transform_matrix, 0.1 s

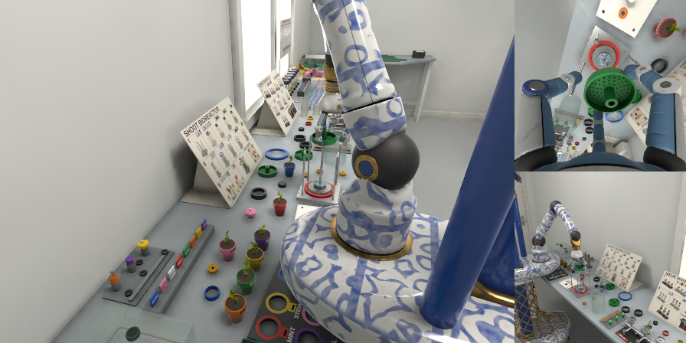R 244 -384 221, 1 1 -100, 99 12 1, 77, tips 0 -39 145, 45 21 146, -46 22 147. Base. Camera 47 539 602, 39 -78 -48, -90 -44 -2
matrix: -0.116 0.993 0.007 0.244 0.993 0.116 0.007 -0.384 0.006 0.008 -1.000 0.221; gripper: 0.077; thumb: 0.000 -0.039 0.145; index: 0.045 0.021 0.146; middle: -0.046 0.022 0.147
base: 0.000 0.000 0.000

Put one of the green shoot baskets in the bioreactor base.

matrix: -0.125 0.992 0.007 0.244 0.992 0.125 -0.001 -0.385 -0.002 0.007 -1.000 0.218; gripper: 0.062; thumb: 0.000 -0.038 0.145; index: 0.033 0.019 0.146; middle: -0.034 0.020 0.146
